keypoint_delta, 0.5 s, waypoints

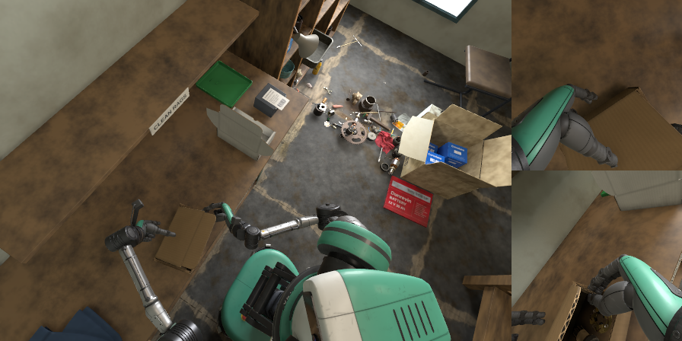R -64 1060 238, -92 40 -2, 9 25 96, 0, tips 16 38 124, 23 51 125, 6 53 125, -10 43 56, -22 42 51. L -203 1040 170, 73 69 3, 64 -66 -39, 96, tips 15 12 123, 23 -104 125, 6 -105 126, -10 -40 66, -21 -39 59. Base. Camera 1965, 12 92 37, 99 -13 0

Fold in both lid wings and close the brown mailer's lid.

R500501501500500498499501498t500501500i501501500m500499500r500499500l500500500 L514509479502502528492500513t500499501i500499500m500500500r500500499l499500500 B500500500
